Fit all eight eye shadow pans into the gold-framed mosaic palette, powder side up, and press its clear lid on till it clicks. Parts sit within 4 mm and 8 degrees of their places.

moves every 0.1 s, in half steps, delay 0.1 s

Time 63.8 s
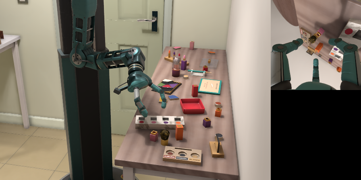C524 R514651535539578451549528583084t500450653i543525653m457525652e442620607

R479508480504506500500
R490504491
hold
hold
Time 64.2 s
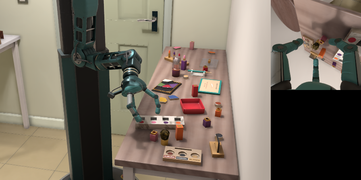C524 R509653530537580452553524581084t500450653i543525653m457525652e443620609

hold
B496500505
B490500513
B482500523
B475499532
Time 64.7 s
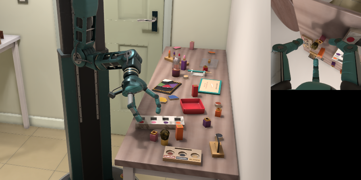C524 R510653532538580453552524582084t500450653i543525653m457525652e443620610

B468499542
R500498504 B462498549
B456498556
B451497562
